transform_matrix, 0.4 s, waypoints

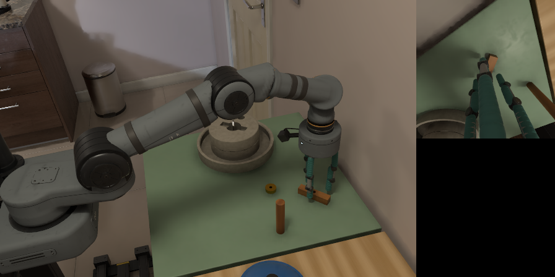R 716 50 819, 0 0 -100, 19 -98 0, 52. Camera 363 -666 1593, 9 80 -60, 97 -19 -11
matrix: 0.982 0.190 -0.002 0.716 0.190 -0.982 -0.001 0.050 -0.002 0.001 -1.000 0.819; gripper: 0.052

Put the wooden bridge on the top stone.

matrix: 0.982 0.190 0.000 0.717 0.190 -0.982 -0.001 0.050 0.000 0.001 -1.000 0.807; gripper: 0.042
